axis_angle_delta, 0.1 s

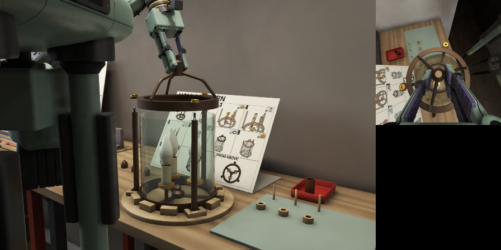R 498 -210 369, -38 -33 -87, -66 75 1, 27. Base. Camera -378 -348 367, 98 12 -18, 12 -99 0

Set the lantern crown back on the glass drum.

position: 0.1 0.2 -1.0; rotation: -0.25 0.94 0.22 0.2; gripper: 1.9
base: 0.0 0.0 0.0
